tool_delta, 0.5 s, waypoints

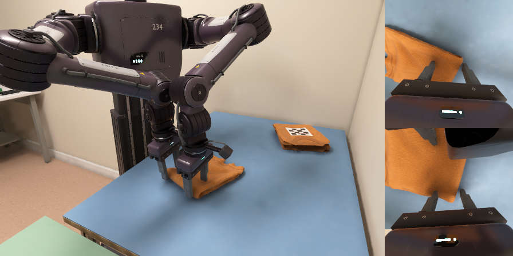R -69 405 651, 12 99 9, -56 14 -81, 55. L 11 403 568, 4 99 14, -57 14 -81, 67. Base. Camera 431, 0 37 93, 100 0 0

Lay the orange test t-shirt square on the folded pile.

R501500506500500499500 L500501508501500499500 B499500500
